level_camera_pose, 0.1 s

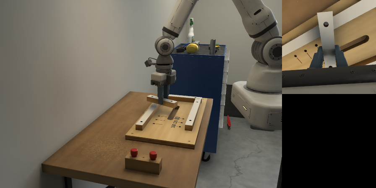R 92 363 1076, 0 100 0, 65 -1 76, 25. Base. Camera 439, 0 30 95, 100 0 0
R523591519500600500565499576025 B500500500

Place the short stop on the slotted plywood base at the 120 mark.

R525591510500600500552499585000
